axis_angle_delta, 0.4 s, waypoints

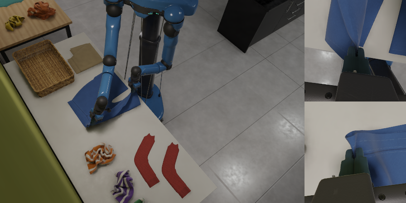R 716 -89 894, 37 -22 -90, -50 -86 0, 5. L 350 64 931, 8 -5 -100, -50 -87 0, 3. Base. Camera 1426 534 2554, -54 -15 -83, -38 92 8

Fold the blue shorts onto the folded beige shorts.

right position: 1.0 1.5 0.1; rotation: 0.08 -0.28 0.96 0.7; gripper: 0.6
left position: 0.0 0.0 0.0; gripper: 0.3
base: -0.9 -1.6 0.1
